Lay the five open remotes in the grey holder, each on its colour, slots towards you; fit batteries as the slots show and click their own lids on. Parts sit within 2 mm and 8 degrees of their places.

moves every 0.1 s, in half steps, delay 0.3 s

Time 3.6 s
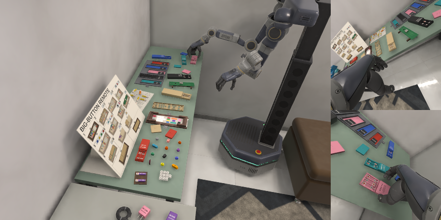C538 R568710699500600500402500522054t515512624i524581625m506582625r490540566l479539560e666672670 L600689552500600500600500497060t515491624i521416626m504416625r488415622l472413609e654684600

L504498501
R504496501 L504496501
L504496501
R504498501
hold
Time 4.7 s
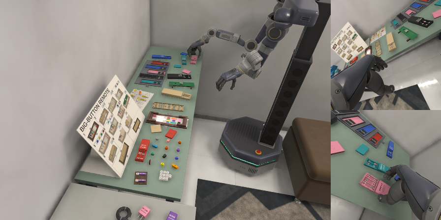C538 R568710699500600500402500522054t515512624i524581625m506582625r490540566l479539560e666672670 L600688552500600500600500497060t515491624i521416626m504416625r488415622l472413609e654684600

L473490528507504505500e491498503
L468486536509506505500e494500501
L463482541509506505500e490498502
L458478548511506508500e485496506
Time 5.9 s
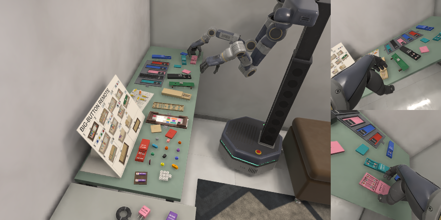C538 R568710699500600500402500522054t515512624i524581625m506582625r490540566l479539560e666672670 L574674584490597524597514482060t515491624i521416626m504416625r488415622l472413609e643681602

L474446589509514505500e468490495
L480448590508514503500e468488495
L486448589506514501500e467486491
L492452590504514501500e465484489
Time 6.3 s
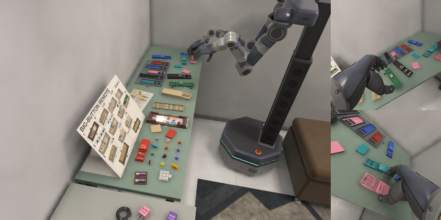C538 R568710699500600500402500522054t515512624i524581625m506582625r490540566l479539560e666672670 L566662604490594532594519472060t515491624i521416626m504416625r488415622l472413609e636679601

L499458587500512500500e465484489
L503462583498512500500e466484487
L510468578496510499500e466482485
L513478573494508499500e468482483
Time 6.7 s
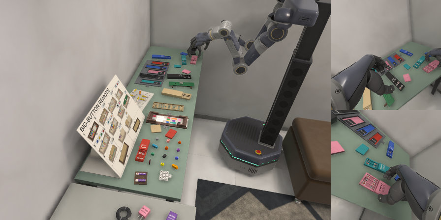C538 R568710699500600500402500522054t515512624i524581625m506582625r490540566l479539560e666672670 L564652624494593535591520463060t515491624i521416626m504416625r488415622l472413609e628675599

L516486567492508499500e469480481
L519494562490506498500e469478481
L520500556488504498500e469478481
L517508547486502498500e471478481
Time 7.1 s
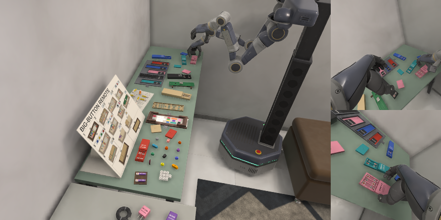C538 R568710699500600500402500522054t515512624i524581625m506582625r490540566l479539560e666672670 L566647640497595530588517456060t515491624i521416626m504416625r488415622l472413609e621671595

L516512539486500498500e473478480
L517518533486500498500e477478480
L516520527488498498500e478480482
L513522520488498498500e480480483
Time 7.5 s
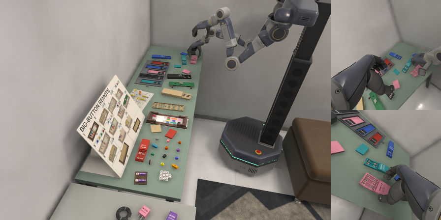C538 R568710699500600500402500522054t515512624i524581625m506582625r490540566l479539560e666672670 L570649651499598520588510453060t515491624i521416626m504416625r488415622l472413609e614666591

L510524516486496498500e480480483
L508524511488496500500e482482485
L509524507490496500500e486486486
L508520503490496500500e490486488
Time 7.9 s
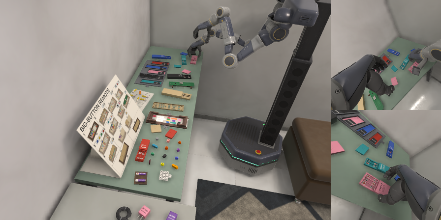C538 R568710699500600500402500522054t515512624i524581625m506582625r490540566l479539560e666672670 L572654655501599510589504454060t515491624i521416626m504416625r488415622l472413609e610662587

L506518501492498499500e491488491
L504514501494498499500e491490493
L504510501496498501500e493492495
L504506501496498501500
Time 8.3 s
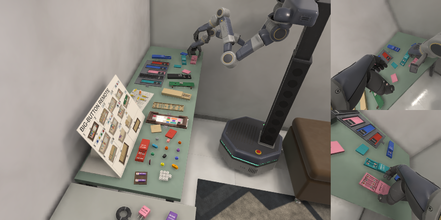C538 R568710699500600500402500522054t515512624i524581625m506582625r490540566l479539560e666672670 L573660656501600502590500457060t515491624i521416626m504416625r488415622l472413609e607659584

hold
hold
hold
R504510501
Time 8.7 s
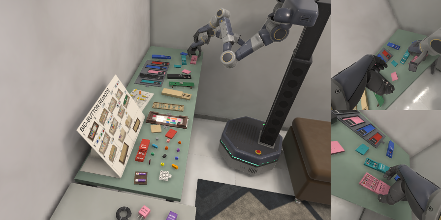C538 R568710699500600500402500522054t515512624i524581625m506582625r490540566l479539560e666672670 L573661656500600500591500458060t515491624i521416626m504416625r488415622l472413609e606658584

R504522501
R504524501
R504520501
R502510500
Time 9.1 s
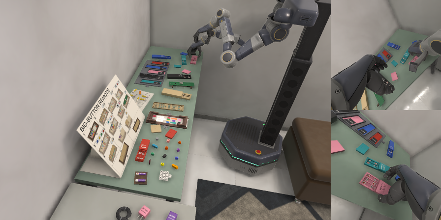C538 R568712699500600500402500522054t515512624i524581625m506582625r490540566l479539560e667672670 L573661656500600500591500458060t515491624i521416626m504416625r488415622l472413609e606658584

hold
R502498500502498500500
Rt500505500i500496500m500496500
R502500500500500500500i500495500m500495500
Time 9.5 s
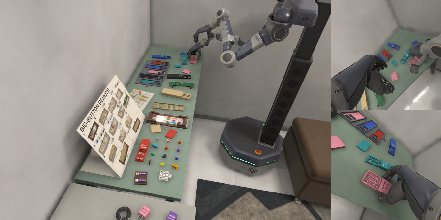C538 R568715699500600500402500522054t515512624i524581625m506582625r490540566l479539560e667673670 L573661656500600500591500458060t515491624i521416626m504416625r488415622l472413609e606658584

Rt500505500i500495500m500495500
Rt500504500i500495500m500495500
Rt500504500i500495500m500495500
Rt500499500i500498500m500495500
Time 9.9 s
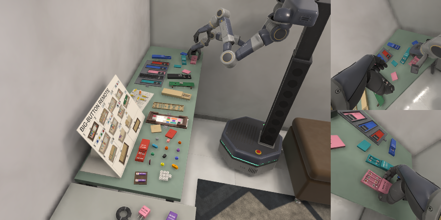C538 R568716699500600500402500521045t515517624i524576625m506577625r490540566l479539560e667673670 L573661656500600500591500458060t515491624i521416626m504416625r488415622l472413609e606658584

Rt500504500m500499500
Rt501511498i500496499m500497499r500501498l500500498
Rt501519497i499493499m500495498r500500497l501500497
Rm500493498
Rt501518496i499490498m500491497r500500497l501501497
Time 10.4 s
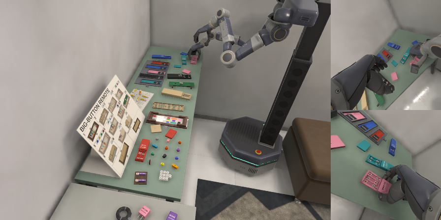C538 R568716699500600500402500521043t515516625i524574626m506574626r490540566l479539560e667673670 L573661656500600500591500458060t515491624i521416626m504416625r488415622l472413609e606658584

Rr500500497
R502498502l500500498
Rr500500497l500500498
hold
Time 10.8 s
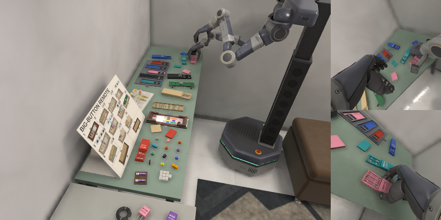C538 R568716699500600500402500521040t515519624i524574625m506574625r490540562l479540556e667673670 L573661656500600500591500458060t515491624i521416626m504416625r488415622l472413609e606658584

Rr500501497l500501498
hold
Rr500501498l500501498
hold
R502494500
R502482500r500501499l500501499
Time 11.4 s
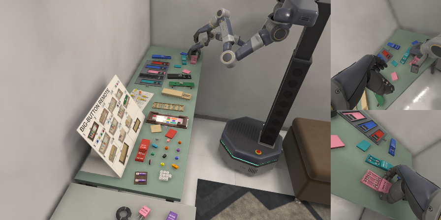C538 R568716699500600500402500521040t515519624i524574625m506574625r490541558l478541552e667673671 L573661656500600500591500458060t515491624i521416626m504416625r488415622l472413609e606658584

R502468500
R504452499
R507438495r499501499e488488488
R512440478
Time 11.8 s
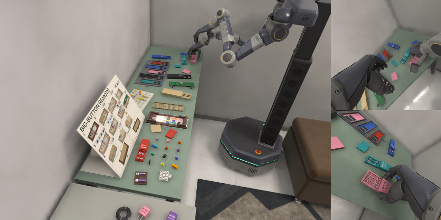C538 R568711699500600500402500521040t515519624i524574625m506574625r490542556l478542551e667672670 L573661656500600500591500458060t515491624i521416626m504416625r488415622l472413609e606658584

R518448460500502500500
R535456473
R548460493500498500500
R546472503
